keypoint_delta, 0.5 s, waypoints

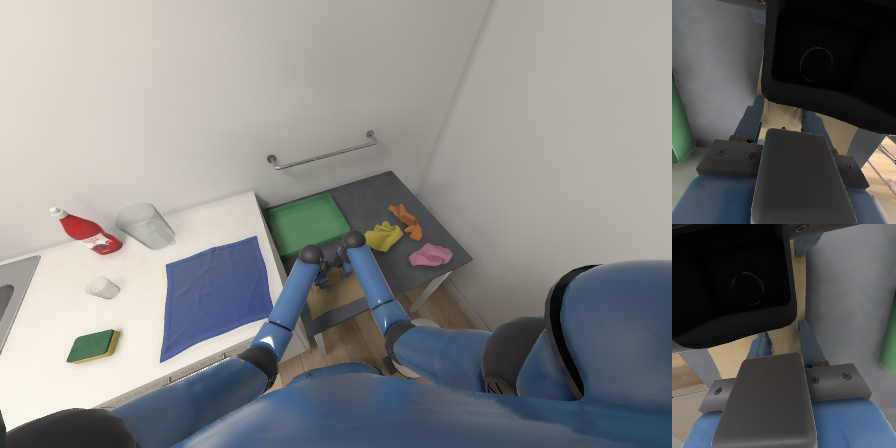R 31 834 412, -12 99 3, -38 -8 92, 40. L -60 835 374, 7 99 10, 36 7 -93, 54. Base. Head -10 52. Camera 1636, 0 79 61, 100 0 0

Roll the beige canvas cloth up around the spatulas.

R497504508504495488508505480 L497502508504495488508505480 B500500500
